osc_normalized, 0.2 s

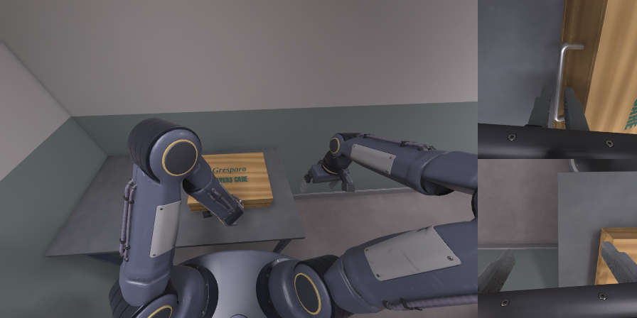R 354 -321 251, 1 0 -100, -9 100 0, 109. L 353 13 87, 42 0 -91, 91 1 42, 16. Base. Head -3 49. Camera 50 -5 780, 66 -3 -75, -5 -100 0

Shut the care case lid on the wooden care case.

[0.000, 0.000, 0.000, 0.000, 0.000, 0.000, -0.97, -0.033, 0.011, 0.114, 0.002, 0.007, 0.006, 0.66, 0.000, 0.000, 0.000, 0.000, 0.000]
